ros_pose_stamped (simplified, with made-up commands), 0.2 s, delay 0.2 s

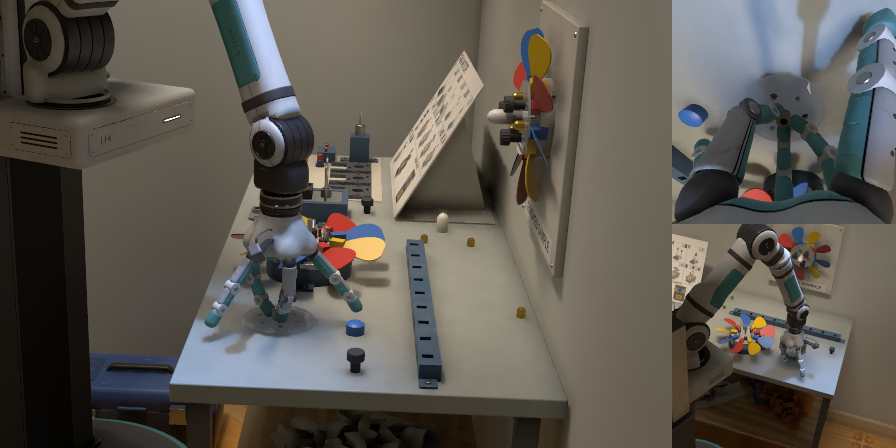R 509 -106 19, 0 0 -100, -71 70 0, 13, tips 0 -14 146, 107 -35 135, 9 12 146, -9 12 146, -107 -35 134. Camera 1183 -1358 614, -40 86 -31, 90 43 3
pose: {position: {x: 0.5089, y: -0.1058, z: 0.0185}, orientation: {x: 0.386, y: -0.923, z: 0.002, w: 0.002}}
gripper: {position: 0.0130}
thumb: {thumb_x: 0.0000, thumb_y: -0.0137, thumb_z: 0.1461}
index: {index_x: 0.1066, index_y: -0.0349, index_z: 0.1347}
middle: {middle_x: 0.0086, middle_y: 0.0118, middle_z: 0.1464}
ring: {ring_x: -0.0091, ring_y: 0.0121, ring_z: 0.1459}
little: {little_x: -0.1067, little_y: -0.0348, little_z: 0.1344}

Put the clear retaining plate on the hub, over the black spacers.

pose: {position: {x: 0.5083, y: -0.1059, z: 0.0266}, orientation: {x: 0.386, y: -0.923, z: 0.002, w: 0.001}}
gripper: {position: 0.0000}
thumb: {thumb_x: 0.0000, thumb_y: -0.0017, thumb_z: 0.1388}
index: {index_x: 0.1007, index_y: -0.0329, index_z: 0.1397}
middle: {middle_x: 0.0019, middle_y: 0.0026, middle_z: 0.1400}
ring: {ring_x: -0.0032, ring_y: 0.0042, ring_z: 0.1410}
little: {little_x: -0.0991, little_y: -0.0323, little_z: 0.1402}
